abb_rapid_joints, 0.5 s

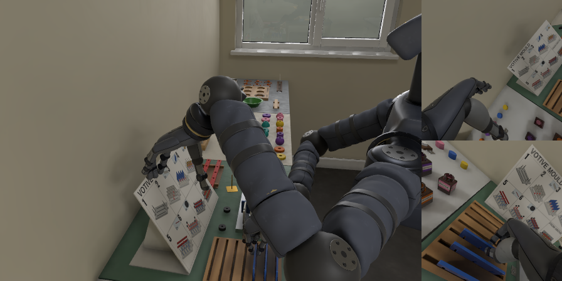R joints 58 5 -99 104 19 -82 84, 392 124 54, 0 0 -100, 93 37 0, 0, tips 15 38 125, 16 55 126, 7 44 74, -10 41 66, -22 39 59. L joints 92 85 -59 116 86 -88 30, 450 399 426, 0 0 -100, -100 0 0, 96, tips 15 12 123, 21 -106 124, 4 -106 125, -13 -107 122, -28 -104 102. Torso joints 754. Base. Camera 42 937 813, 48 -78 -41, -85 -52 -1
T_ROB_R: MoveAbsJ [57.7,5.0,-99.0,103.7,19.0,-82.2,84.1], vmax, fine, tool0;
T_ROB_R: g_MoveTo 0.0;
T_ROB_R: Set_thumb [15.2,37.8,125.0];
T_ROB_R: Set_index [16.2,54.6,126.2];
T_ROB_R: Set_middle [6.6,43.7,74.4];
T_ROB_R: Set_ring [-10.0,40.6,66.2];
T_ROB_R: Set_little [-21.5,38.9,59.2];
T_ROB_L: MoveAbsJ [92.3,85.1,-59.4,115.9,85.8,-87.6,30.1], vmax, fine, tool0;
T_ROB_L: g_MoveTo 96.0;
T_ROB_L: Set_thumb [15.1,12.0,123.1];
T_ROB_L: Set_index [21.1,-105.7,124.2];
T_ROB_L: Set_middle [4.0,-106.2,125.3];
T_ROB_L: Set_ring [-12.5,-106.9,121.5];
T_ROB_L: Set_little [-28.1,-104.4,102.2];
Set_torso [753.6];
Set_base [0.0,0.0,0.0];

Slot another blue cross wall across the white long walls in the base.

T_ROB_R: MoveAbsJ [58.9,5.5,-97.8,105.6,20.5,-83.2,82.8], vmax, fine, tool0;
T_ROB_R: g_MoveTo 0.1;
T_ROB_R: Set_thumb [15.2,42.8,123.0];
T_ROB_R: Set_index [16.2,51.1,124.3];
T_ROB_R: Set_middle [6.6,43.7,69.7];
T_ROB_R: Set_ring [-10.0,40.6,63.2];
T_ROB_R: Set_little [-20.7,40.1,56.2];
